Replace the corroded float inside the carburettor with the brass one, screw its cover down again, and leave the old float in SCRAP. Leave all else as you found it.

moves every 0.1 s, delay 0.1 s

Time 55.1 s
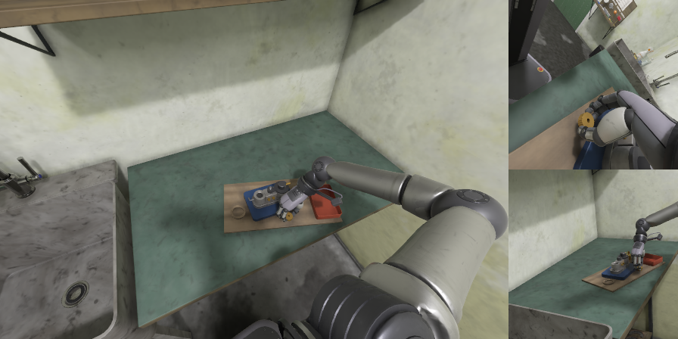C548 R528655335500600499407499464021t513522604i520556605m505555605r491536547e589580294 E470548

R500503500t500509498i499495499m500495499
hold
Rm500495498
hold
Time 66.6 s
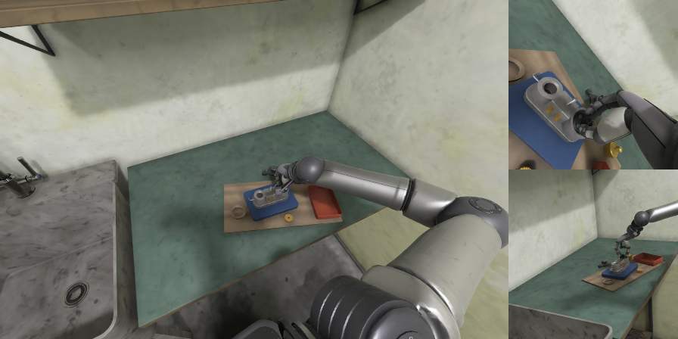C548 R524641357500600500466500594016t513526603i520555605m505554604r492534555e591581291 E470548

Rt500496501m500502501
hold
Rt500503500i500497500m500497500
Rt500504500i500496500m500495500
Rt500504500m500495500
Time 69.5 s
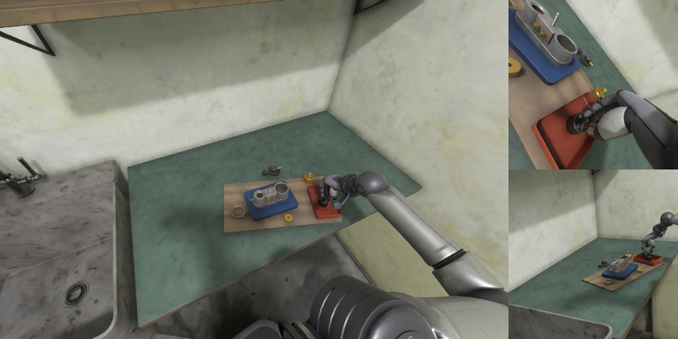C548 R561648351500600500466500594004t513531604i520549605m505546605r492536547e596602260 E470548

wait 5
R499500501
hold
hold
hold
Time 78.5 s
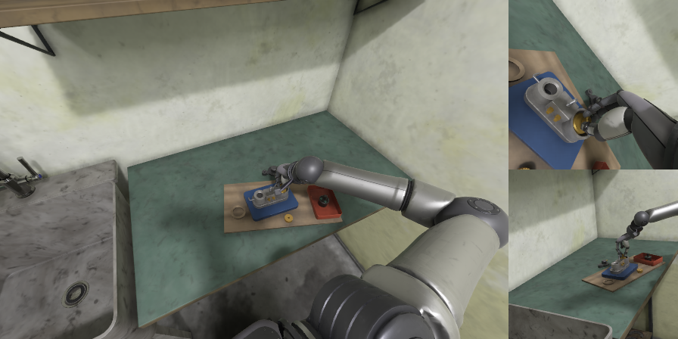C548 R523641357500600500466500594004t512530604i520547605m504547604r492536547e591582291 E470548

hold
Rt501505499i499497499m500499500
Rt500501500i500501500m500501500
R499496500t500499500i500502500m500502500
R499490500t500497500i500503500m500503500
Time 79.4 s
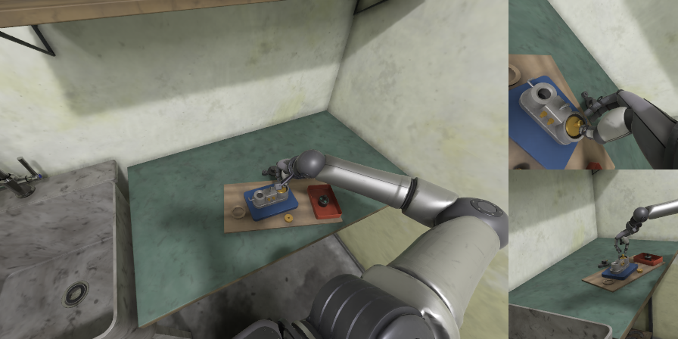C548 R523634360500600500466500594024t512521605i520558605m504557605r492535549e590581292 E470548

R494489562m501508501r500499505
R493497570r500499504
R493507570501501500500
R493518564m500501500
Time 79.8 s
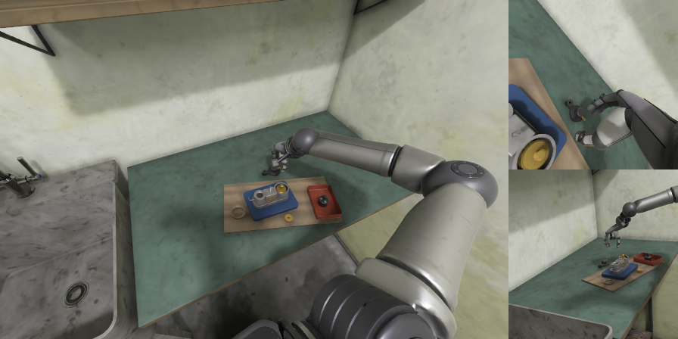C548 R522633378500600499466501594039t513513605i520565605m505565606r492534555e579567304 E470548

R494534547r500500501
R495545529
R497545513
R499536504
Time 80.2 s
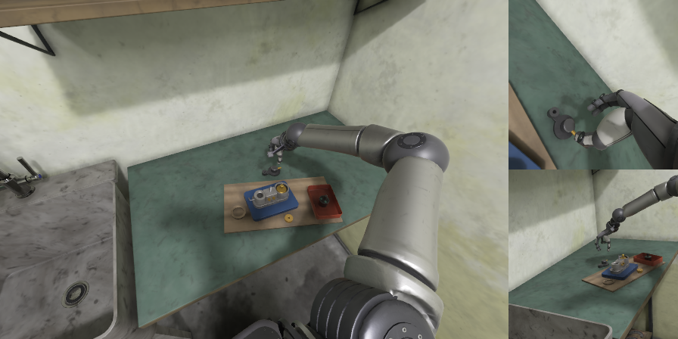C548 R521644391500600500466500594040t513513605i520566605m505565606r492534555e566565314 E470548

R500522500
R500511499
hold
hold
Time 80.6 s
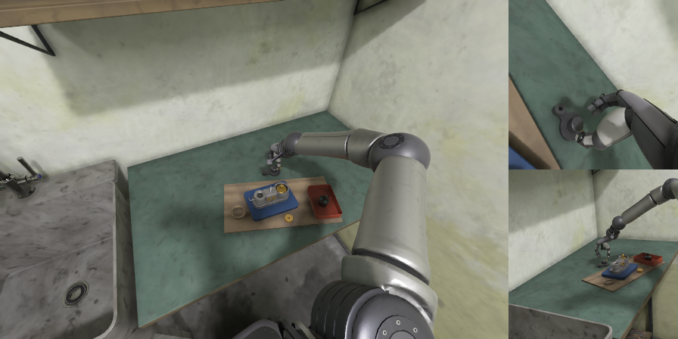C548 R520649391500600500466500594040t513513605i520566605m505565606r492534555e564567315 E470548

hold
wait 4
R500504498500501500500t500503500i500499500m500498500
R500509497t500508499i500497500m500496499r500500499
R500513496500502501500t500502500i500499500m500499500r500501500
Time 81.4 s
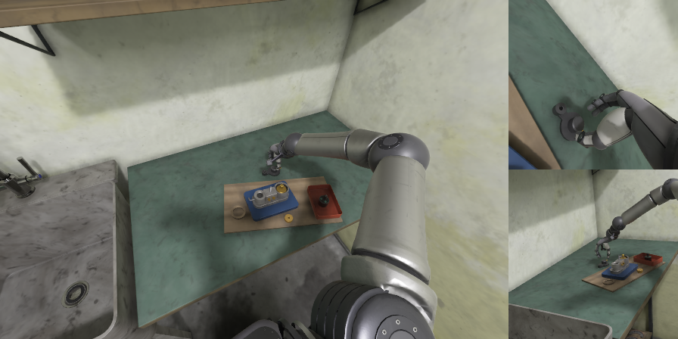C548 R521651391500600500467500594036t513516604i520565605m505564605r492534555e564567316 E470548

R500514497i500499500
R499514498m500501500r500500501
R499513499
R499509499t500499500
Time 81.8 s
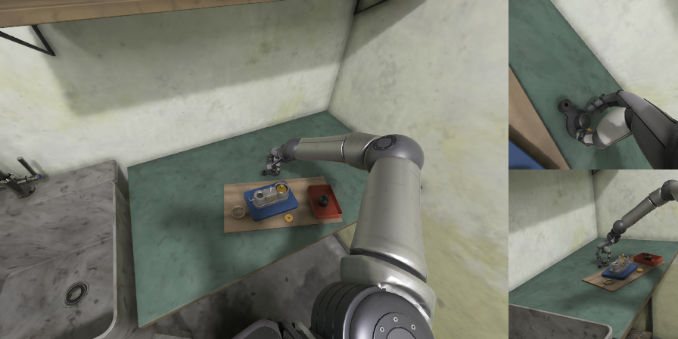C548 R521655390499600500468500595035t512516604i520564605m505564605r492534556e562569316 E470548

hold
hold
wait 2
Rt500508500i500492500m500492500
Rt500502500i500499500m500499500
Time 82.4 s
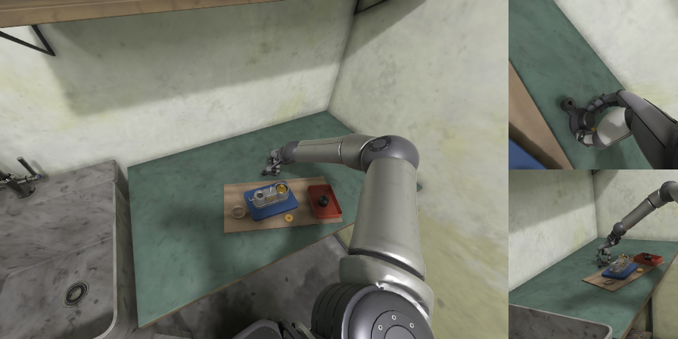C548 R521656390499600500468500595035t512516604i520563605m505564605r492534556e562570317 E470548

Rt501508498i500497499m500497499r500500498
Rt500504500i500495500m500495500r500500499
Ri500496500m500496500
R500498499t500497501i500501501m500496501r500500501
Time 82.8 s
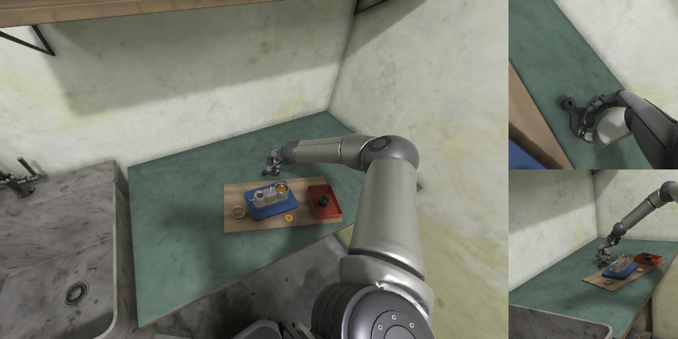C548 R521656390499600500468500595023t513522604i520558605m505558605r492534555e562570317 E470548

R500492499t500503499i500499499m500499499
R500483499t501511497i499495498m500497498r500500498e508497496
R499466499t501513496i499494498m500497498e514491492
R499451498t501509498i500496499e519487488
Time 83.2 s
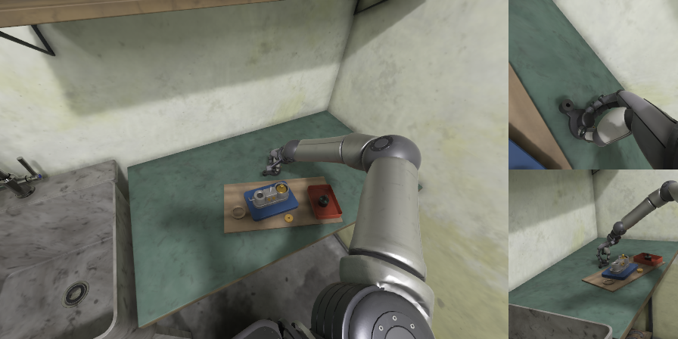C548 R521654390499600500468500595022t513523604i520557605m505557605r492534554e564568316 E470548

R500438496500499500500t501509498i500495499m500496499r500500498
R500434491t501511497i499494499m500495499r500500498
R502443474t501513496i499493498m500494498r500500498
R504458456t501514496i499492498m500493498r500500498
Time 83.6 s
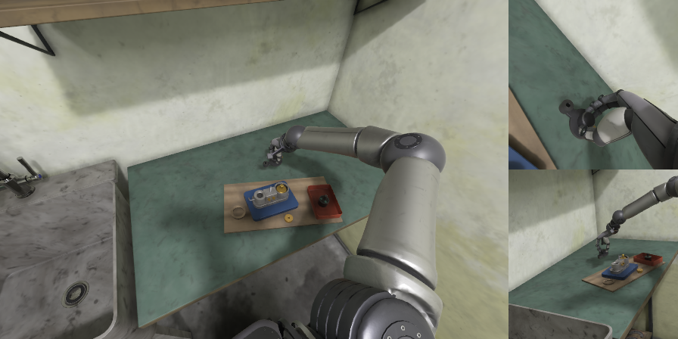C548 R521637389499600500468499595021t513523604i520557605m505557605r492534552e571563310 E470548

R506475439499499499500r500500498
R506487431500499500500t502515496r500500498
R504495430r500500498
R503500435500499500500
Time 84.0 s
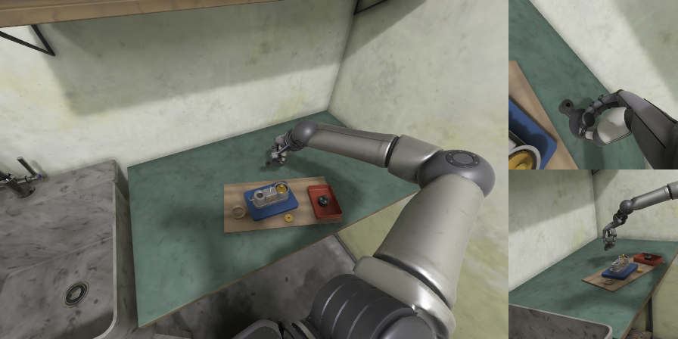C548 R523629373500600500467500594020t513524604i520557605m506556605r492534549e586572298 E470548

R501505449500499500500e523546465
R501509466i499492498r500501499e513530476
R501509481e507515486
Re503508493
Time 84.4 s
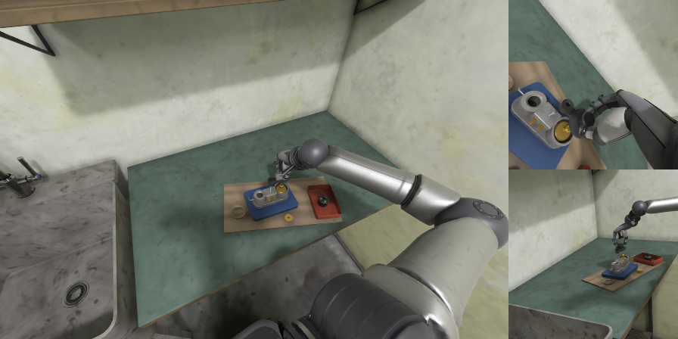C548 R523630358500600500466500594020t513524604i520557605m506556605r492534548e592584289 E470548

hold
Rm499493497r500501499
R499500499
hold
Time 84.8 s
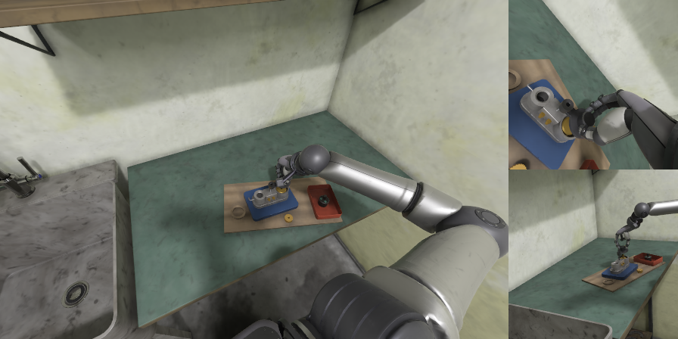C548 R524631356500600500466500594020t513524604i520557605m505556605r492535547e592585288 E470548

hold
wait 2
R498501499
R498502499500501500500
R497504499
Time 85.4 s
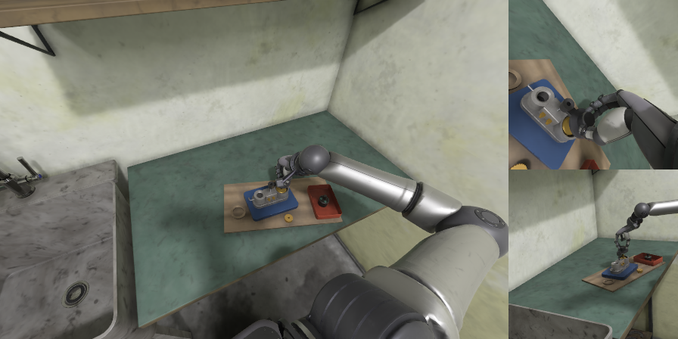C548 R524632356500600500466500594020t513524604i520557605m505556604r492536547e592585289 E470548

R498504499
hold
R499502500
hold
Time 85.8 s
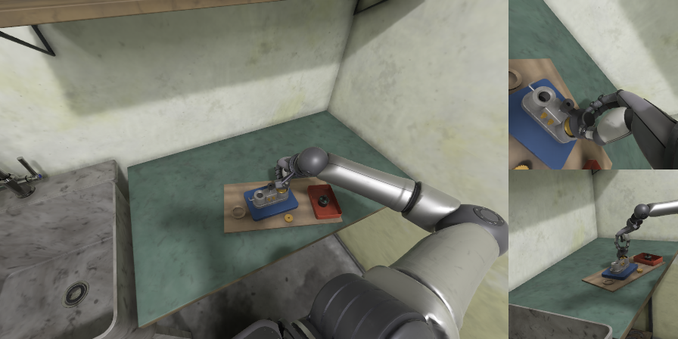C548 R523633356499600500467500594020t513524604i520557605m505556604r492536547e592584289 E470548

hold
hold
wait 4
R500503499
R500507499
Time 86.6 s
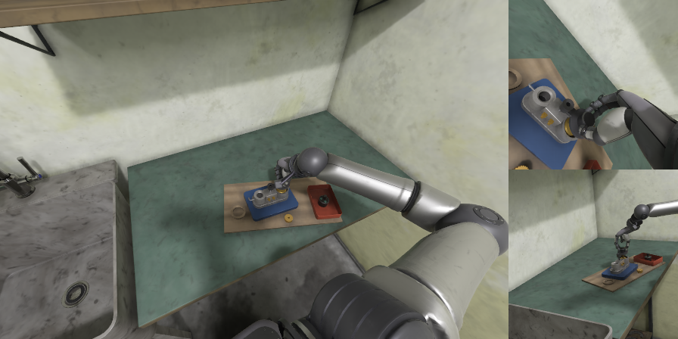C548 R523633356500600500467500594020t513524604i520557605m505556604r492536547e592584289 E470548

R500511499
R499513499
R499513499
R499512499
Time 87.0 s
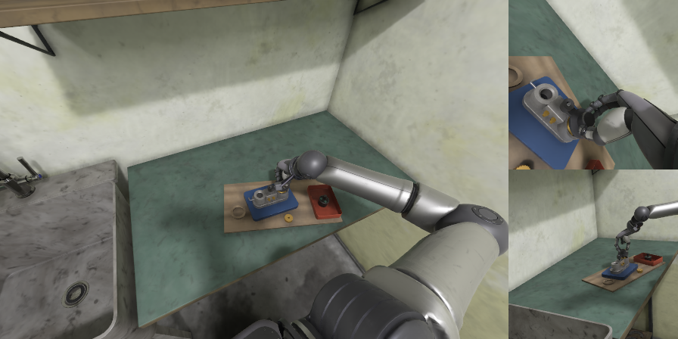C548 R523636356499600500467500594020t513524604i520557605m505556604r492536547e591584289 E470548

hold
R499504500
hold
hold
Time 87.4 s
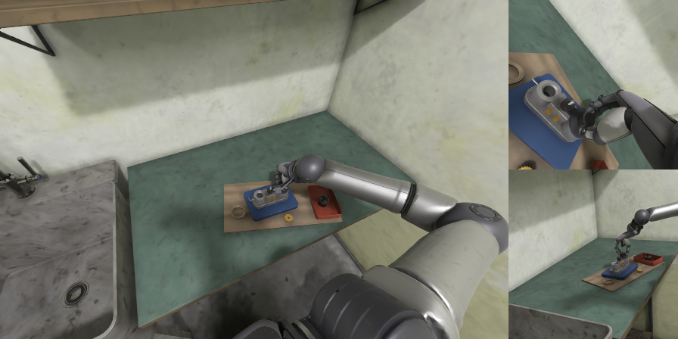C548 R523639356499600500467500594020t513524604i520557605m505556604r492536547e591584290 E470548

hold
Rt500512497i499494499m501495499
Rt500504499i500498500m500498500
Rt500499500i500501500m500501500
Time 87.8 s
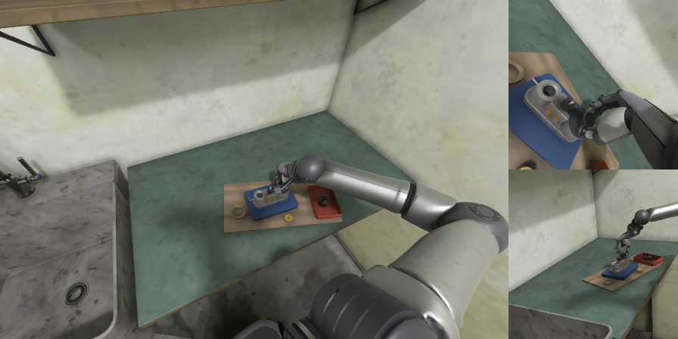C548 R523639356499600500467500594021t513524604i520557605m505557605r492536547e591584290 E470548

R499499499t500498500i500502500m499502499
R499493499t500497500i500503500m500503499
R499485498500497500500t501496500i500504500m500504500
R500476492500485500500t500492500i500507500m500507500r500499504
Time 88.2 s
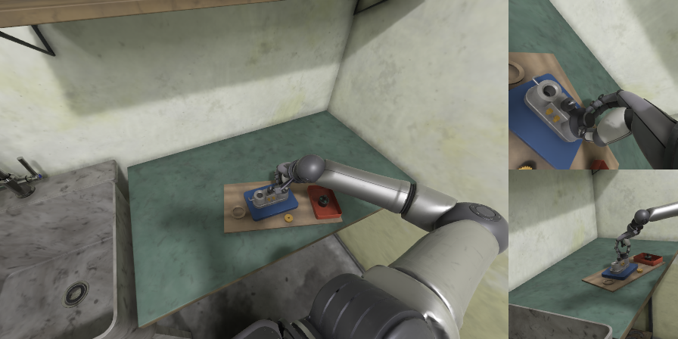C548 R523638356499600500466500594028t513520604i521561605m504560604r492536547e591584289 E470548

R503472484500470500500t500493500i500505500
R506477472500456500500m501504500r500499504
R509486461501448500500i499501500r500499505
R510497455501444500500e506530465
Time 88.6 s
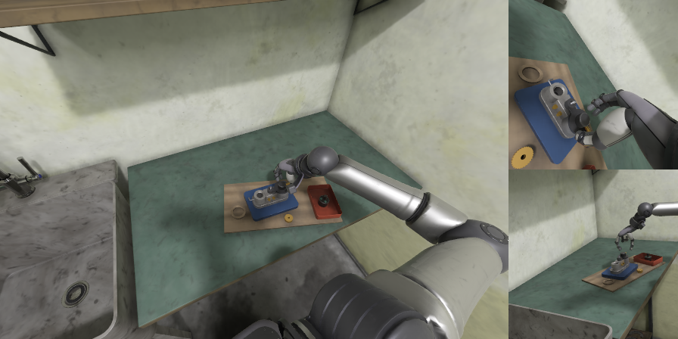C548 R525631350500600499436501576039t513514604i520565605m505566605r492534552e594591281 E470548

R510507453501442500500t500499500r500500503e504524471
R508519461501441500500r500500502e501514485
R505531470501441500500e499503501
R502541482500442500500e496491520
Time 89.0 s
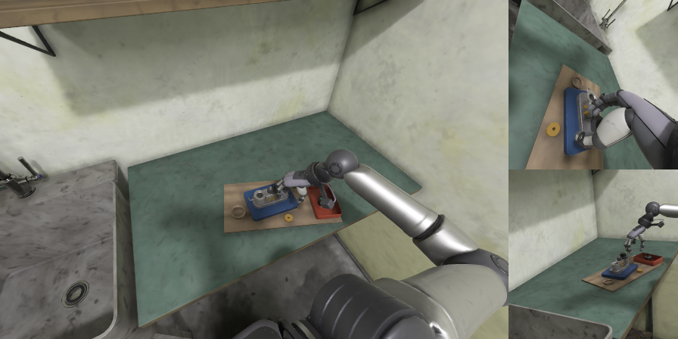C548 R528635337500600500404500527040t513513604i520566605m505566605r492534555e595597275 E470548

R500545490500445501500
R500539496500454501500
R500530499500465500500
R501518500501478500500
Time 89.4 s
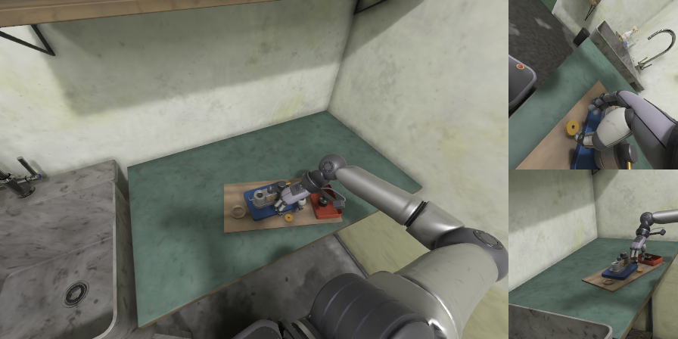C548 R528647334500600499403499475040t513513604i520566605m505566605r492534556e593591285 E470548

hold
hold
hold
hold
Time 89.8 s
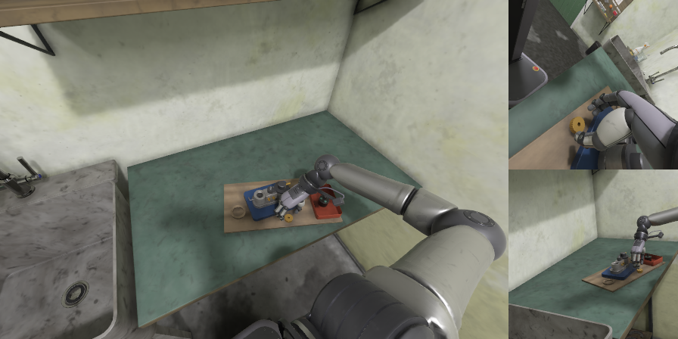C548 R528650335500600500406500466040t513513604i520566605m505566605r492534556e591587288 E470548

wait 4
R500504500t500503500i500499500
R501508500t501508500i500496500m500497500r500500499
R501512500t500503500i500499500m500499500r499500500
R500513500t500508499i500496500m500496500r500500498
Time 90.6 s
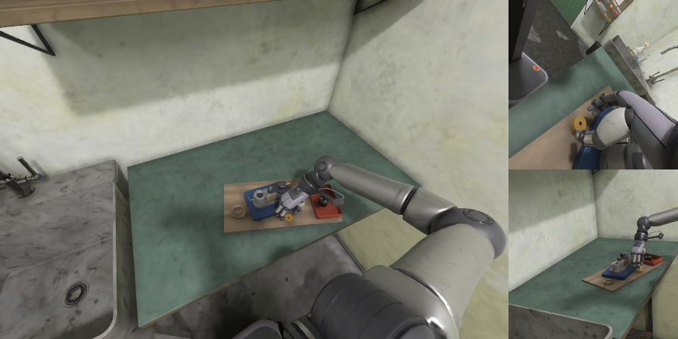C548 R528652335500600500406500466034t513518604i520563605m505564605r492534555e591587289 E470548

R500513500t499497500i500501500m500500501r500500501
R500512499r500500501
R500509499r500500501
hold
